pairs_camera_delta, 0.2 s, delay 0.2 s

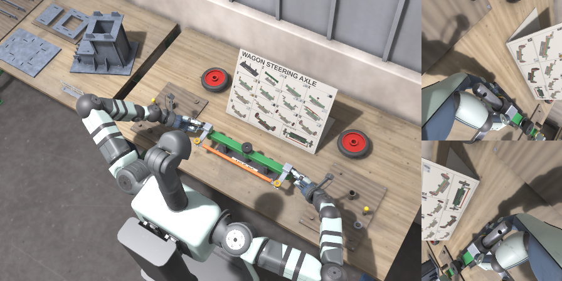R 309 119 1803, -66 -64 39, 33 23 92, 36, tips 13 16 104, 20 64 105, 6 65 105, -8 34 53. L -36 -62 1959, 93 20 -32, -27 -22 -94, 39, tips 12 -14 105, 20 -64 106, 5 -68 105, -8 -34 53. Base. Camera 1743, -11 -50 -86

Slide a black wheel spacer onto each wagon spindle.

R: position x=+0 y=+0 z=+0 grip=-1 thumb thumb_x=+0 thumb_y=+0 thumb_z=+0 index index_x=+0 index_y=-1 index_z=+0 middle middle_x=+0 middle_y=-1 middle_z=+0 ring ring_x=+0 ring_y=+0 ring_z=+2 | L: position x=+1 y=+0 z=+0 grip=-2 thumb thumb_x=+0 thumb_y=-1 thumb_z=+0 index index_x=+0 index_y=+0 index_z=+0 middle middle_x=+0 middle_y=+3 middle_z=+2 ring ring_x=+0 ring_y=+1 ring_z=+2 | base forward=+0 left=+0 turn_left=+0.0
